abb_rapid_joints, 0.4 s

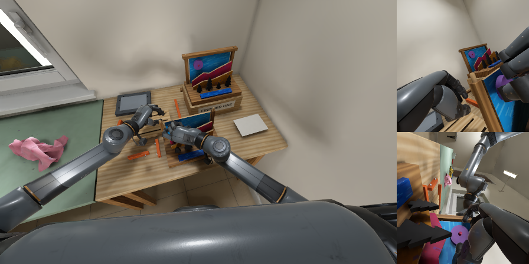R joints 0 28 -43 106 -81 8 42, 473 64 132, 87 31 -39, -16 92 36, 30, tips 17 15 108, 27 78 109, 6 44 75, -13 40 67. L joints 7 60 -41 105 -63 -6 133, 547 139 114, 42 -46 -78, -81 20 -55, 13, tips 17 -32 124, 25 -61 125, 6 -61 125, -13 -41 67. Torso joints 637. Base. Head -4 57. Camera 119 -5 638, 54 -4 -84, -8 -100 0
T_ROB_R: MoveAbsJ [0.0,27.9,-43.2,106.0,-81.1,8.1,42.3], vmax, fine, tool0;
T_ROB_R: g_MoveTo 29.8;
T_ROB_R: Set_thumb [17.2,14.6,107.9];
T_ROB_R: Set_index [26.9,78.3,109.1];
T_ROB_R: Set_middle [5.6,43.6,74.6];
T_ROB_R: Set_ring [-13.1,40.0,66.6];
T_ROB_L: MoveAbsJ [6.7,59.9,-40.6,104.6,-63.4,-6.2,133.0], vmax, fine, tool0;
T_ROB_L: g_MoveTo 13.0;
T_ROB_L: Set_thumb [16.5,-31.9,123.9];
T_ROB_L: Set_index [24.8,-61.5,124.9];
T_ROB_L: Set_middle [5.6,-61.4,124.7];
T_ROB_L: Set_ring [-13.1,-40.5,66.6];
Set_torso [637.0];
Set_base [0.0,0.0,0.0];
Set_head [-4.3,57.5];

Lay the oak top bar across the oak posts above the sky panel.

T_ROB_R: MoveAbsJ [-0.2,29.1,-43.7,107.1,-81.5,7.4,43.3], vmax, fine, tool0;
T_ROB_R: g_MoveTo 30.0;
T_ROB_R: Set_thumb [17.3,14.7,107.8];
T_ROB_R: Set_index [26.5,77.9,108.3];
T_ROB_R: Set_middle [5.6,43.6,74.8];
T_ROB_R: Set_ring [-13.2,39.9,66.1];
T_ROB_L: MoveAbsJ [6.7,60.0,-40.7,104.7,-63.4,-6.3,133.0], vmax, fine, tool0;
T_ROB_L: g_MoveTo 13.6;
T_ROB_L: Set_thumb [16.6,-31.7,124.0];
T_ROB_L: Set_index [24.8,-62.5,124.9];
T_ROB_L: Set_middle [5.6,-61.5,124.7];
T_ROB_L: Set_ring [-13.3,-40.5,66.1];
